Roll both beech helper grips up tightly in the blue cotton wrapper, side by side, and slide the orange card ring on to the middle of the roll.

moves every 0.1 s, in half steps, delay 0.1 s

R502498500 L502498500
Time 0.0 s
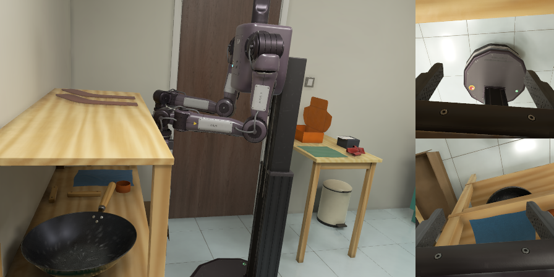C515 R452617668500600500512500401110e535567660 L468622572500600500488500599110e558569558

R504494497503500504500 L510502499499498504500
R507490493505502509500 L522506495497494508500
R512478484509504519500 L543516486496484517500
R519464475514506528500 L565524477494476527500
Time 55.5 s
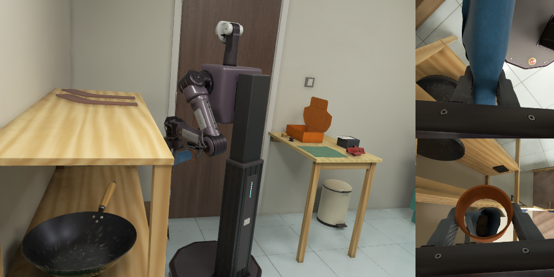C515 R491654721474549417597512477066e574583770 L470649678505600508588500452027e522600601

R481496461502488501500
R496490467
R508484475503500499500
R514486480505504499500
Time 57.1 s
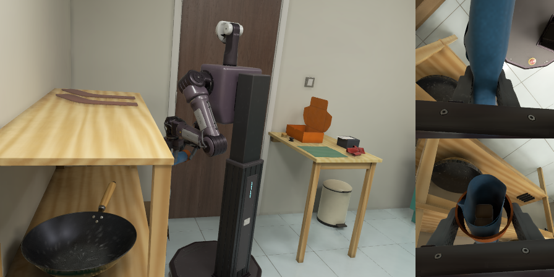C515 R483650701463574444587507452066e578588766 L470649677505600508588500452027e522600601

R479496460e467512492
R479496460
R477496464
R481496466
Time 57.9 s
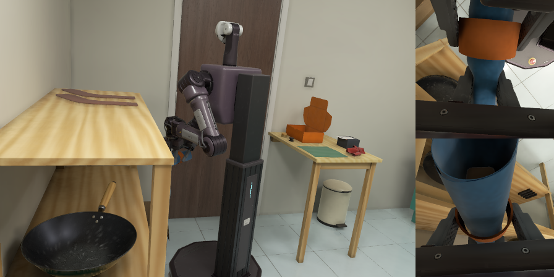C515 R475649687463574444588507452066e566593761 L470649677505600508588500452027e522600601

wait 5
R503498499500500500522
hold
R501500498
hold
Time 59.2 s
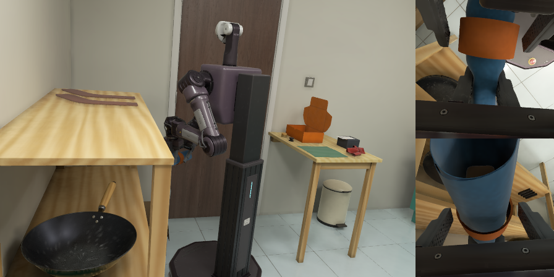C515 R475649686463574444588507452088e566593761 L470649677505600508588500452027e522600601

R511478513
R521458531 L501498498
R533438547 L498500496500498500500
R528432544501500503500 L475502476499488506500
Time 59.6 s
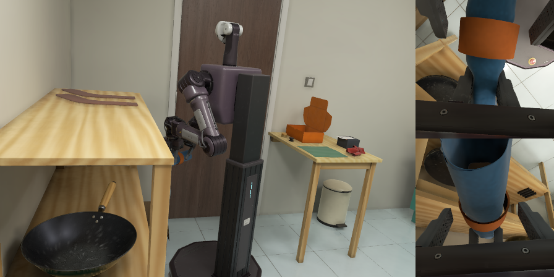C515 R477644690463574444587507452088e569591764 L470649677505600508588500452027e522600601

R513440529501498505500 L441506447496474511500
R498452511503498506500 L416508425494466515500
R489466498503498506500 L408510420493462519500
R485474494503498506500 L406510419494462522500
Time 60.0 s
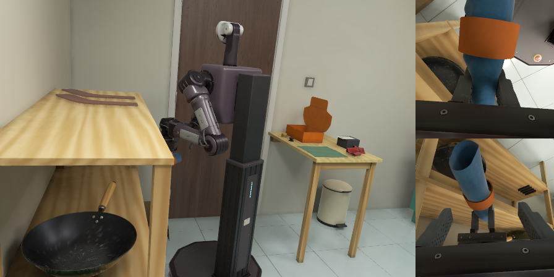C515 R481631697461574445587511453088e573584769 L459651667497600505594505467027e523599599

R485474494503498506500 L404508418497462521500
R487474495502498508500 L406508419497460521500
R487474495502500508500 L408508420499460522500
R487472495503500506500 L406508419500462523500
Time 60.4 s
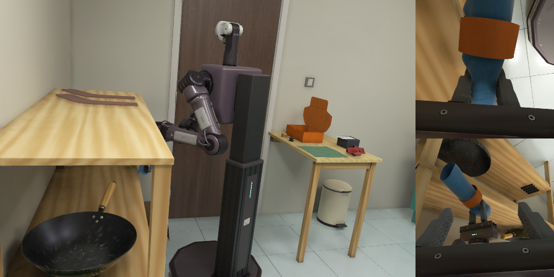C515 R477625696458572446587517454088e571584770 L437653650481598498598519496027e522599599

R487472495505498507500 L406508419502464524500
R487474495504498509500 L406506419504464525500
R487474495502498508500 L408506420504464525500
R490476497503498506500 L420506430505468524500
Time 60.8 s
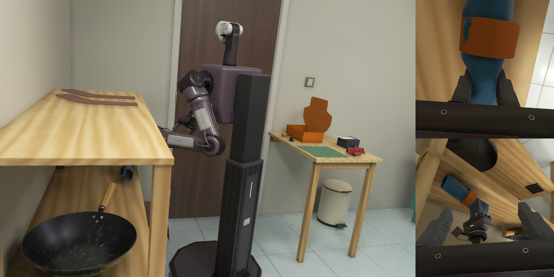C515 R474619695454571447587523456088e568583770 L416656632465594492591535523027e520602605

R493482496502500504500 L437508445505476519500
R498488496501500503500 L460514465504484514500
L481520484500492507500
L494522494
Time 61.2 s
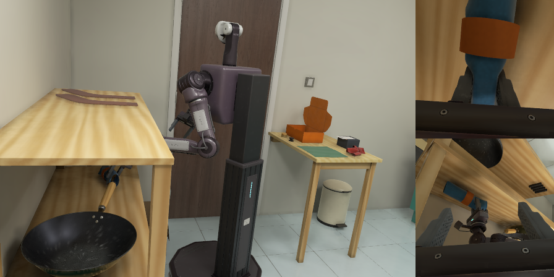C515 R472615695452571448586527456088e566583771 L402658620455588487579546541027e516606609

R503498499 L501522498
L502514501502500501500
hold
hold
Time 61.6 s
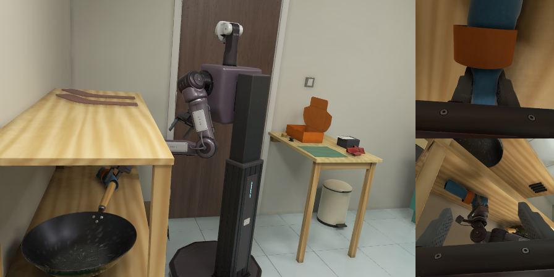C515 R472615695452570448586527457088e566582771 L401663619454588487578547542027e515606608

hold
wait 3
R502500501
hold
hold
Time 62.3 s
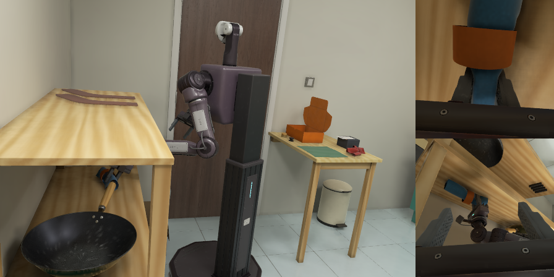C515 R472615695452570448586527457088e566582771 L401663619454588487577547542027e515606609

hold
hold
hold
L503500499500500500525
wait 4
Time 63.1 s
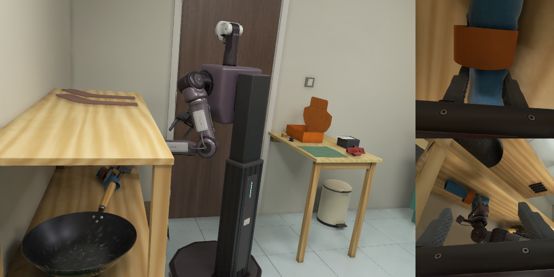C515 R472615695452570448586527457088e566582771 L401663619454588487577547542046e515606609

hold
L508494502
L514478504
L523456504
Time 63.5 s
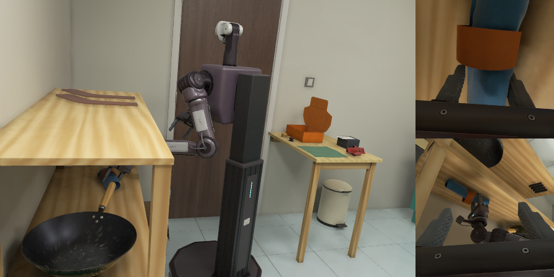C515 R472615695452570448586527457088e566582771 L402663619454588487578547542052e515606608

L535438507
L546432492495498501500
L554442462489498503500
L550460446489498503500e550456467
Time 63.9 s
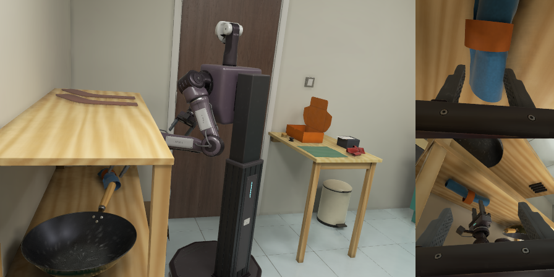C515 R472615695452570448586527457088e566582771 L409650619454587485577548542052e521601604

L535478451492496502500e536466482
L522490466494498503500e519476483
Le507488488
L502500497498500499500
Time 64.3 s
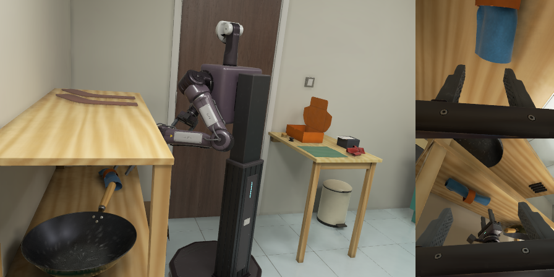C515 R472615695452570448586527457088e566582771 L417645610452585478575553540052e530593598

hold
hold
hold
hold
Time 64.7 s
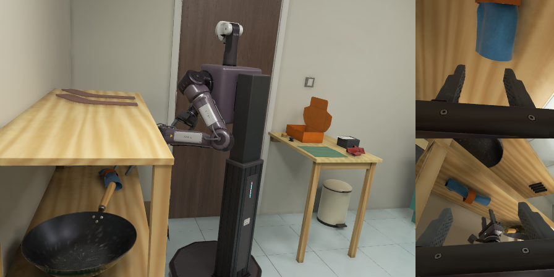C515 R472615695452570448586527457088e566582771 L417645609452585478576553539052e530593597

hold
hold
hold
hold
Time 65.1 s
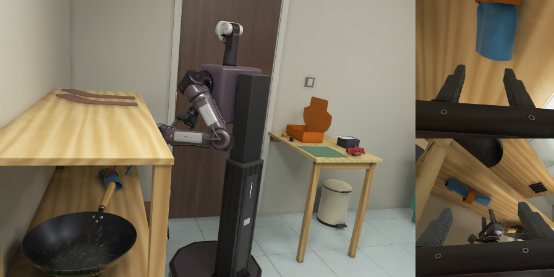C515 R472615695452570448586527457088e566582771 L417645609452585478575553539052e530593597

hold
hold
hold
hold
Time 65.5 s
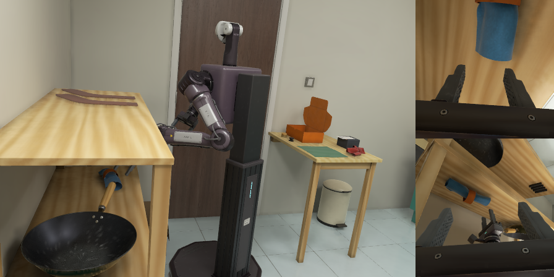C515 R472615695452570448586527457088e566582771 L417645609452585478575553539052e530593597

done
